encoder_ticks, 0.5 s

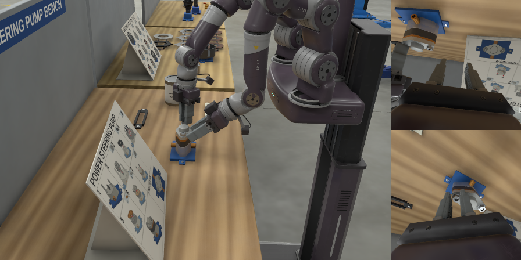R joints -34 39 26 74 1 40 -5, 446 74 109, 1 1 -100, -62 78 1, 22. L joints 25 9 51 123 -34 -51 -1, 413 247 148, 75 -13 -65, 17 99 0, 45. Torso joints 869. Base. Camera 394 1340 729, 1 -89 -46, -100 -3 2
1661,2494,2343,2892,2055,2502,1993,22,2333,2146,2626,3442,1660,1466,2034,45,869,0,0,2048

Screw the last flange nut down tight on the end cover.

1668,2503,2338,2879,2049,2514,1281,22,2333,2146,2626,3442,1660,1466,2034,45,869,0,0,2048
